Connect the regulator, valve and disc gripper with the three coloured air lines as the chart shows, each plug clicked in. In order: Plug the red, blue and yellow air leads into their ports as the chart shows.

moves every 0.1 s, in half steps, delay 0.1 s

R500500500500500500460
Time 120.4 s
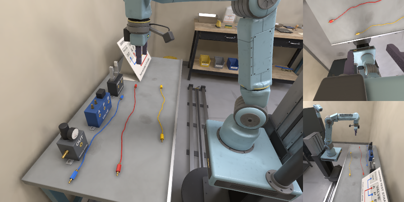C538 R494559372500600500518500598072e575511382

R498508510500502500460
R497518524501504502460
R491534545502512504462
R489550562501522506500
R486564579502530508500
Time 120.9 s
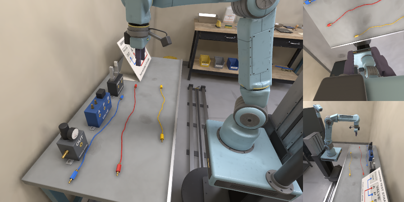C538 R493564379498600501525500597032e575511383

R486568586502534508500
R486568586504536507500
R485570589505536509500
R485568589505536509500
R486568588506536508500
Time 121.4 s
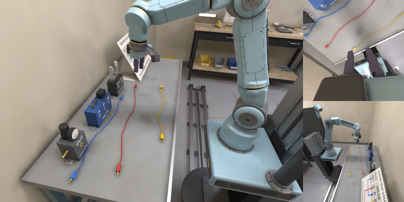C538 R490583402492600505554500584028e573513389

R487568588506534508500
R487568588506534508500
R486570590508536507500
R485570589508536507500
R486566586507534505500e461532538
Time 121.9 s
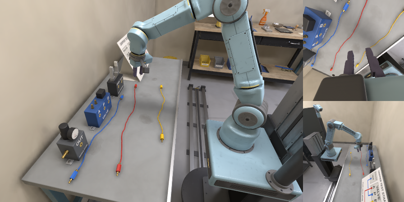C538 R486602427489598514579500562028e565518398

R487566588509536504500e457538540
R487570590509536504500e453542535
R487570590509536504500
R487566588509534504500
R487568588511534503500
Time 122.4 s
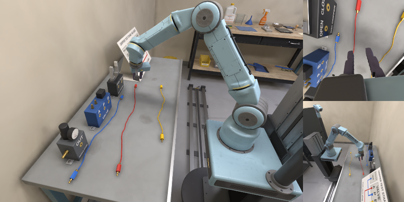C538 R483621451491596525595500532028e553529408

R488568587510534502500
R488568587510536502500
R490558577507530501500
R491548561507522501500
R493532544504514500500
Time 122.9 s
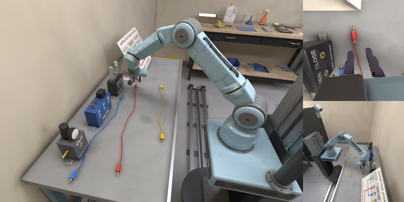C538 R480638473499594534600500502028e539546416

R495518525503506501500
R498508514
R498504505
R499502503
hold
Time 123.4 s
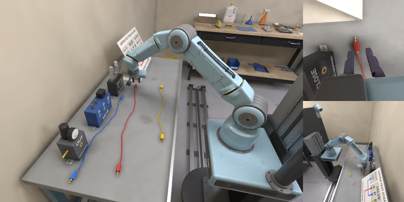C538 R479642479500593536600500498028e536552419

hold
hold
R497512499
R497524499500502500500
R496536500
R497540499500504500500
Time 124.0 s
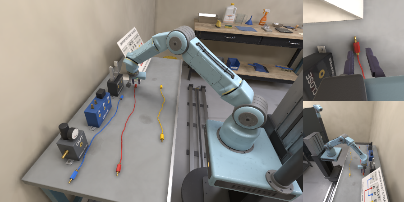C538 R479645479501593536600500497028e535554419

R497534499
R498522501
Re503506510
R500502500
hold
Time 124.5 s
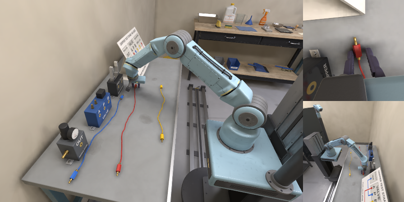C538 R479652479501593536600500496028e532558421

R500500500500500500472
hold
hold
hold
hold
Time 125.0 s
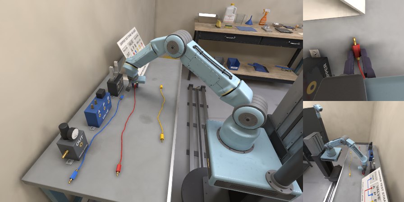C538 R479652479501593536600500496016e533558421

hold
hold
hold
R499492494500494500500
R497484490500486500500
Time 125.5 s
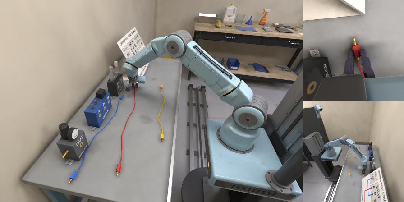C538 R479652479501593536600500496016e533558421

R498482492500474500500
R497486495500466500500
R498486496500464500500
R497486495500462500500
R501488497500462500500
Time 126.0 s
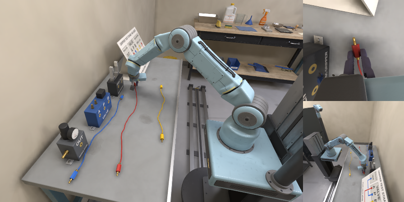C538 R478648477492593535597500524016e537553422

R501486497500462500500
R501486497500462500500
R500486500500462500500
R503488501500462500500
R503488501500462500500
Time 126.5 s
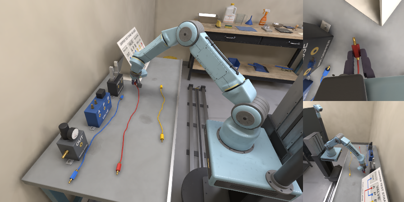C538 R478644476479593529580500560016e547548429

R503486501501462502500
R503486501500462500500
R502488499500464500500
R502488499498462501500
R499488498498462501500
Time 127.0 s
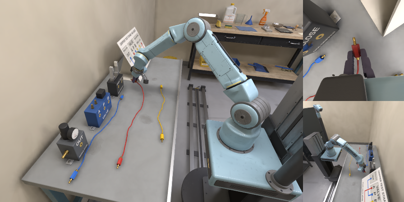C538 R478641476471593521557500582016e554547435

R497488499500462500500
R492494493500462500500
R489496492500464500500
R490500494501472502500
R493502495500480500500
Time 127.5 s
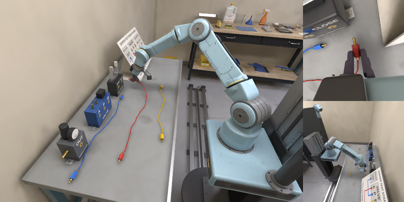C538 R477638475465593509526500597016e561551443

R496500497500490500500
R496500497500496500500
hold
hold
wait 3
R492502488e496502502
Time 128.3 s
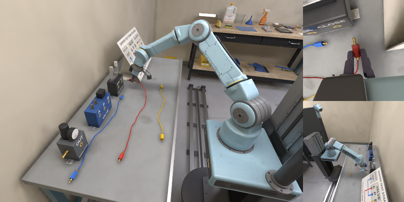C538 R476639474465593507519500598016e561553445

R483502475
R474502471500498500500
R471502474
R475502486
R480500497
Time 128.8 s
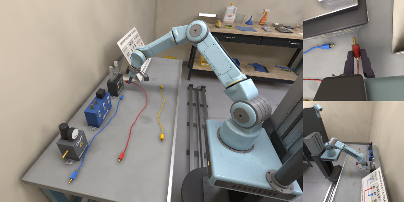C538 R470639468465593507518500598016e556554443

R482498505
R479500504
R477502503
R475500504
R479500504
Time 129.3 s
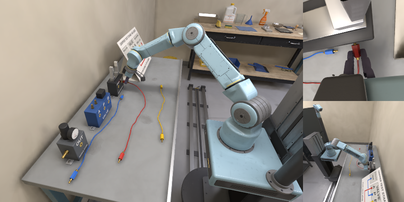C538 R465639469465593507518500598016e553557442

R482502505
R492502502
R504502500
hold
hold
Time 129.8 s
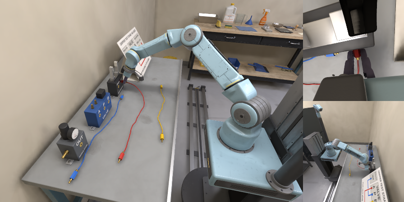C538 R464639469465593507518500598016e552557442

hold
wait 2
R504500500499500498512
hold
hold
R503500501
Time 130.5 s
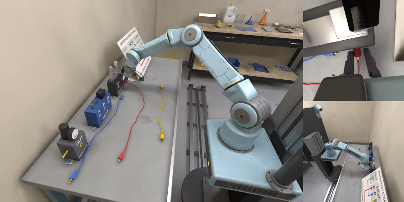C538 R464639469465593506518500598028e553557442

R506494499
R517482494
R524472477500496500500
R527472452500486500500
R525478426500474500500
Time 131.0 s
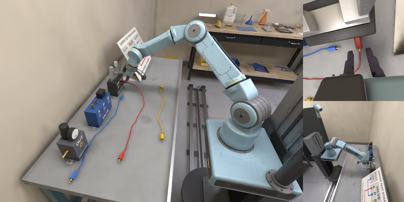C538 R468635465465593505516500599028e556553441

R521482406500466500500
R518488394500462500500
R513492394500462500500e514480488
R512496391500462500500
R512498391500460500500
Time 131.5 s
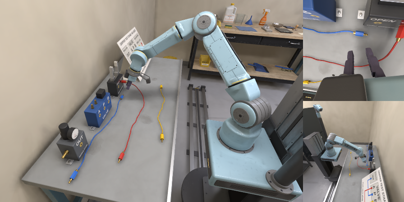C538 R473631439464593494483500599028e561543437

R510498392500460500500
R508502393499462498500
R509504390499460498500
R510504392500460500500
R509504394498462501500e478504489
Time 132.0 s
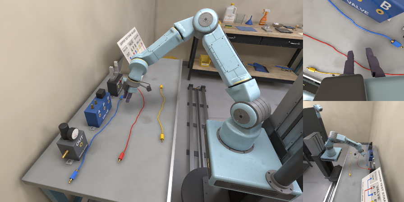C538 R475632409469593482448500586028e559540432

R507506391498462501500e471510488
R507510391500462500500
R508510393500460500500
R508510393499460498500
R508514397500462500500
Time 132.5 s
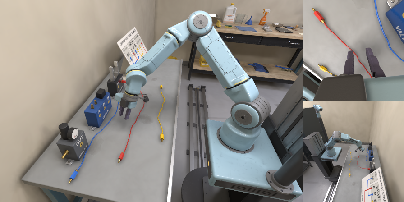C538 R478634377479593471419500558028e549543425

R509518394500462500500
R508520397500462500500
R507522404500466500500e451530466
R506522425500474500500
R506518445500484500500
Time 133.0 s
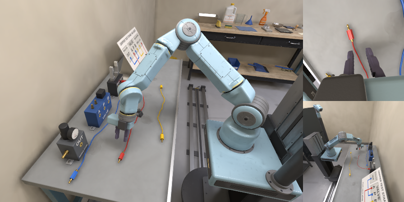C538 R479639353489593466405500531028e538548418

R504514469500492500500
R503510483
R501506493
hold
hold
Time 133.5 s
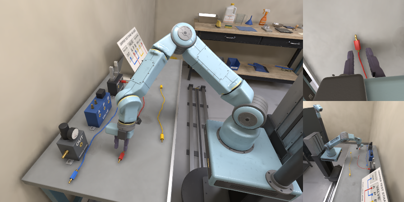C538 R480642346491593466403500526028e533551413

hold
R499512498
R499524494
R499536494
R498542496
R499536498
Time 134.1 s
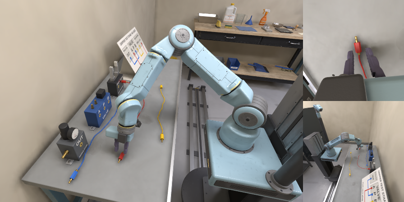C538 R480647345491593466403500526028e531553412

R499524498
R500510500
hold
hold
R500500500500500500472
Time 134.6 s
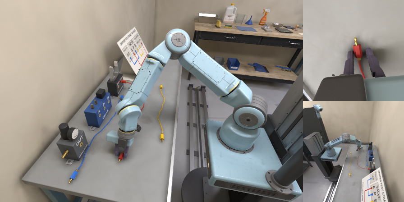C538 R480652345491593466403500526028e529556411

hold
hold
hold
hold
hold
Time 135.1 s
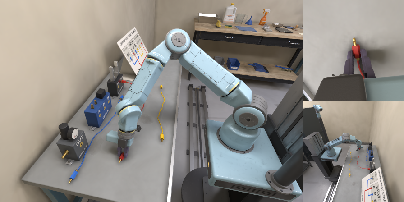C538 R480652345491593465403500526016e528556411

hold
hold
R496486509500506500500
R494472519500512500500
R491468527500522500500
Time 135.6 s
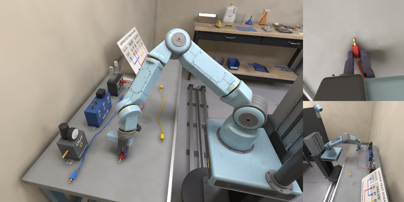C538 R479651346490593466404500527016e529555411

R489472531500532500500
R487476536500536500500
R489478539500538500500
R489482539500538500500
R490484541500538500500
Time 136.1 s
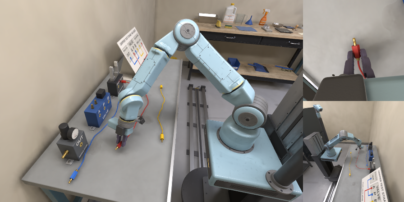C538 R476644355481593470416500554016e536546411

R488488542500536500500
R486488543500538500500
R486490543500538500500
R486490543500538500500e512480487
R487492545500538500500e509484487
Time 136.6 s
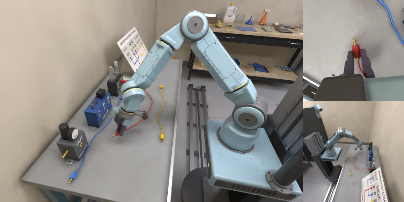C538 R473640368471593479443500582016e542537407

R487494545500538500500
R486496543500536500500
R483496542501536502500
R483498545502538499500
R482498543502538499500
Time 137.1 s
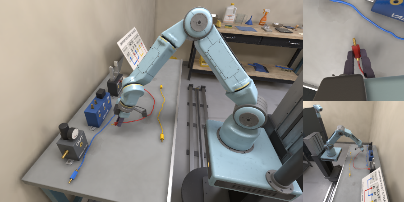C538 R469639380465593491475500597016e543534401

R479500542500538500500
R480500540500538500500
R477502539500536500500
R477502534501532502500
R481504525500522500500
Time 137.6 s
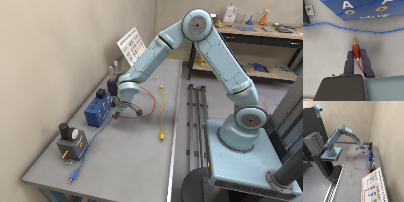C538 R464639390464593502507500600016e540534397

R488502515500512500500
R494502510
R496500505
hold
hold
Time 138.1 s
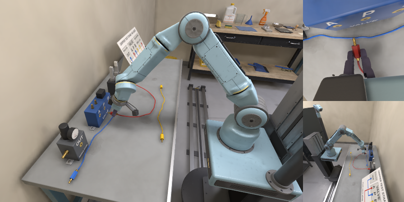C538 R461639394464593506518500598016e538536396

hold
hold
hold
R493500486500502500500
R485500474
R474500471
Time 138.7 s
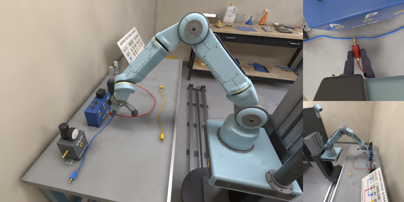C538 R459639392464593506519500598016e538536395

R470500477
R474500489
R480500497
R481500503
R479498504
